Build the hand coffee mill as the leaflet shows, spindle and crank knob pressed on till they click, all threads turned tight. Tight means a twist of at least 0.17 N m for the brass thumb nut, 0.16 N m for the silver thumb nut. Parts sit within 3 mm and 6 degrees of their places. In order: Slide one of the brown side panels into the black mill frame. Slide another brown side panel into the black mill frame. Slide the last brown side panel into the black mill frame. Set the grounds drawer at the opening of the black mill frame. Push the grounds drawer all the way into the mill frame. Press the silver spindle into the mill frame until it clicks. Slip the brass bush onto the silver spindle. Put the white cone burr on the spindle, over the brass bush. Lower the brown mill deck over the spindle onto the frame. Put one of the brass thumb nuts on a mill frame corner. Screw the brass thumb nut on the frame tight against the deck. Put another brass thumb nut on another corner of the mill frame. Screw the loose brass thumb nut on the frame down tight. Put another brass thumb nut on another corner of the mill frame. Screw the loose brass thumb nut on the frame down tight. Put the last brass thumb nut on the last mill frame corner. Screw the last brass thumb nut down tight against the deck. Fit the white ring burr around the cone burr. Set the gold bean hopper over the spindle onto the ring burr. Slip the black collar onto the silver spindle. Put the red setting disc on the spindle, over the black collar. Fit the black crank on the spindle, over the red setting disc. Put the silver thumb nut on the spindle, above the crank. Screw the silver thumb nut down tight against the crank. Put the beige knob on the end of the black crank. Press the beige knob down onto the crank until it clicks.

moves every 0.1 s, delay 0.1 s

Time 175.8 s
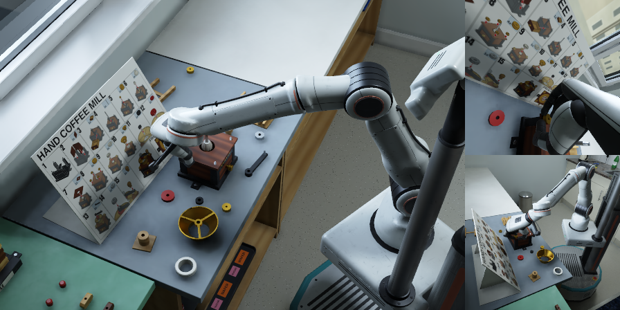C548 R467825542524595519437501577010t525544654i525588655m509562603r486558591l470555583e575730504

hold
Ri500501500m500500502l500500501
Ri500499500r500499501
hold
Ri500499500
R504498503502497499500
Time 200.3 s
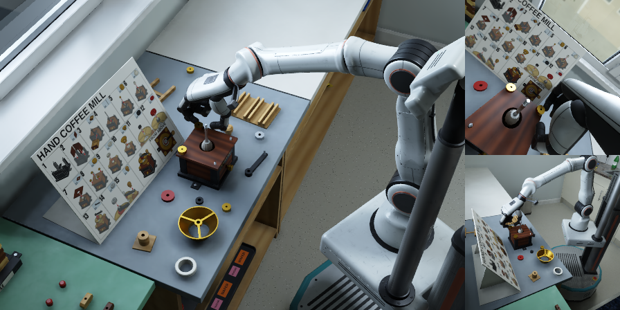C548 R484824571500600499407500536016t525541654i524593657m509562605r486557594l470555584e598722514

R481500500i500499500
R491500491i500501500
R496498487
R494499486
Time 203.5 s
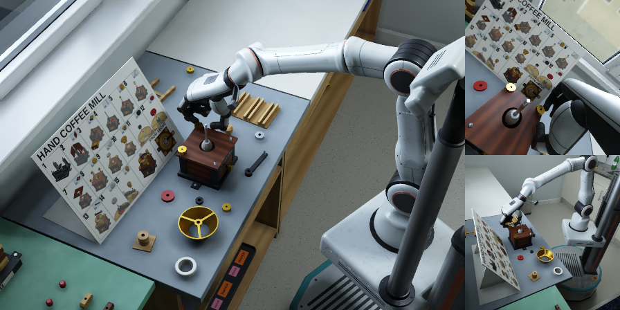C548 R484824570500600500407500536016t525541655i524594657m509562605r486557594l470555584e598722514

R481500500i500498500
R491499491i500501501
R495498487
R494499487t502503499
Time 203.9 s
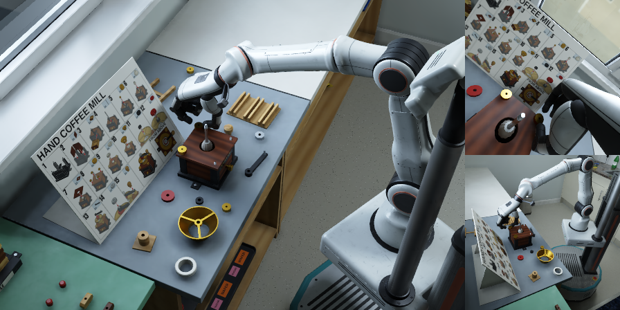C548 R477824570500600499407501536017t522538656i525591657m509562605r486558594l470555584e594723515

R492499488t503505499i500501500
R493499491
R507499492t502506499
R521498492t501504499
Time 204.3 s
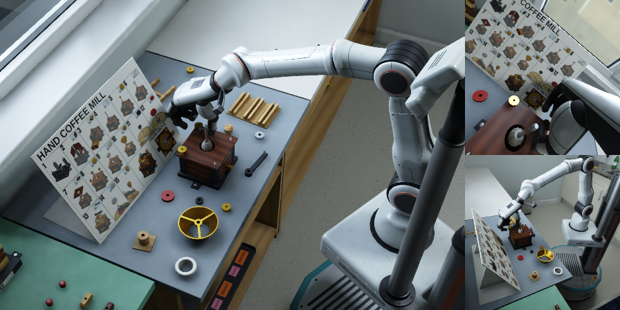C548 R475824565500600500407500536015t525541655i525592657m509562605r486558594l470555584e595723514

R519498494t499500500
R508499498t499498500
hold
hold
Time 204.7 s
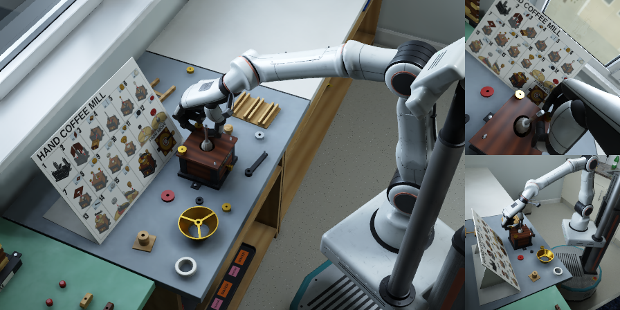C548 R480824563500600500407500536014t525542655i525592657m509562605r486558594l470555584e599722512

R503499505
R505499510500500499500
R507499513
R509499513
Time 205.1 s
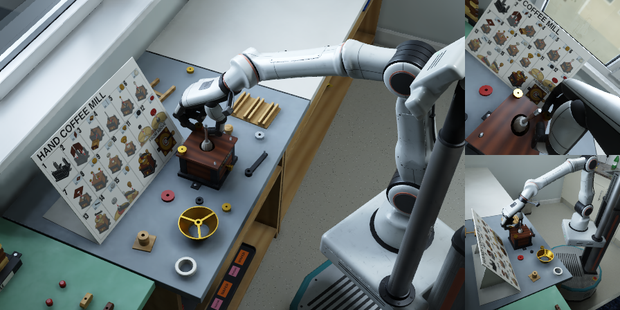C548 R481824565501600500407501536016t525541655i525595657m509562605r486558594l470555584e598722513

R512500512i500496499
R511500509i500494498
R496500509i500493498
R480499508
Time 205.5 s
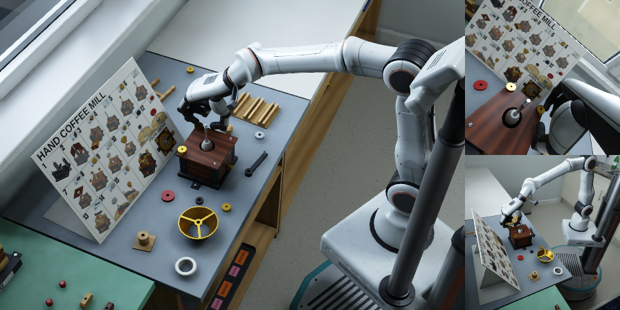C548 R484824571501600500407501536016t525541655i524594657m509562605r486557594l470555584e598722515

R481500500i500499499
R491499491i500501500
R496498487
R494499486i500501501
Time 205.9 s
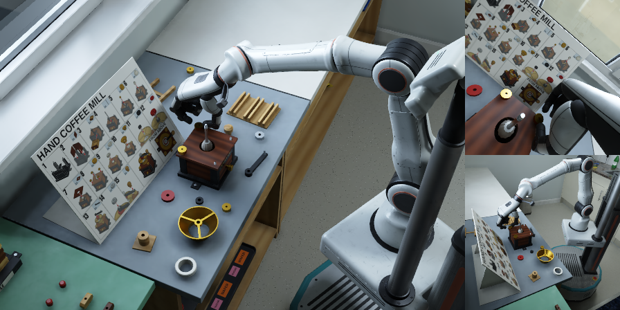C548 R477824570501600499407501536017t523538655i525591656m509562605r486557594l470555584e594723516

R491499488t503504499
R492499491t503505499
R507498491t502506499
R522498492t500505499
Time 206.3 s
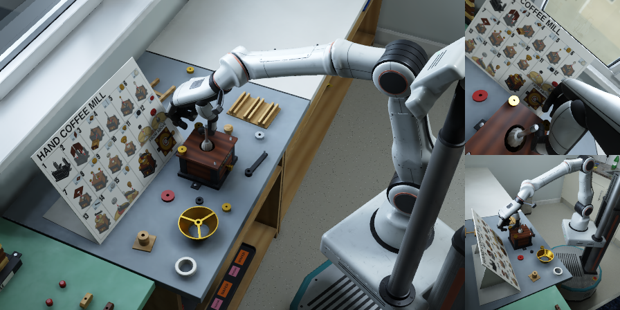C548 R474824565501600500407501536015t525541655i525592657m509562605r486558594l470555584e595723514

R521498500t499501500
R512499509t499498500
R507500513
R509500513
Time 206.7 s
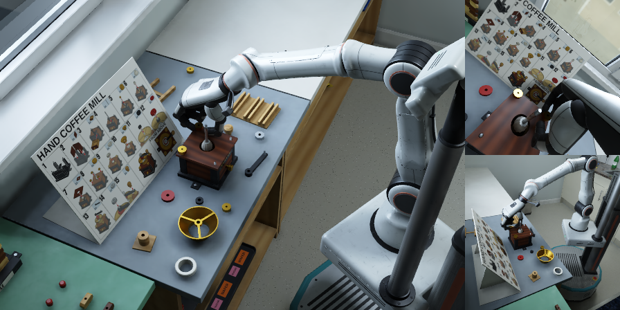C548 R481824565500600500407500536015t525542654i525595657m509562605r486558594l470555584e598722513

R512500511i500496498
R511500509
R496500509i501494497
R480499508i501494498
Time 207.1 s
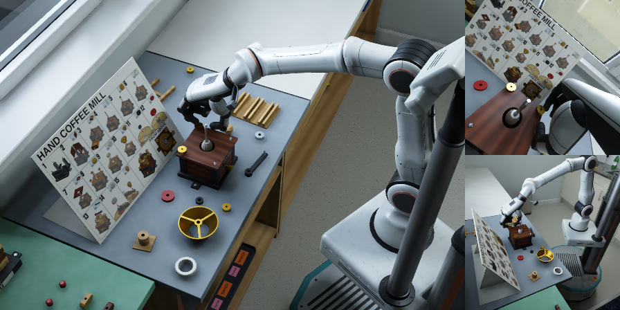C548 R484824571501600500407501536016t525541654i524594656m509562605r486557594l470555584e598722515

R481500500i500498500
R491499491i500501501
R496498487
R494499486t502503500
